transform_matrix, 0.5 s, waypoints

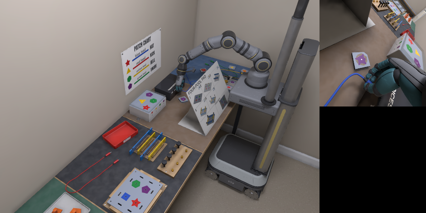R 508 220 49, -2 -26 -97, 1 97 -26, 10, tips 14 27 104, 22 49 105, 7 51 105. Base. Camera -133 1510 1093, 41 -65 -64, -85 -53 -1
matrix: -1.000 0.011 -0.019 0.508 0.015 0.966 -0.257 0.220 0.015 -0.257 -0.966 0.049; gripper: 0.010; thumb: 0.014 0.027 0.104; index: 0.022 0.049 0.105; middle: 0.007 0.051 0.105
base: 0.000 0.000 0.000

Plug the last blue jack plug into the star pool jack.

matrix: -0.995 0.082 0.050 0.517 0.070 0.976 -0.208 0.195 -0.066 -0.204 -0.977 0.119; gripper: 0.021; thumb: 0.013 0.022 0.104; index: 0.021 0.056 0.105; middle: 0.006 0.057 0.105
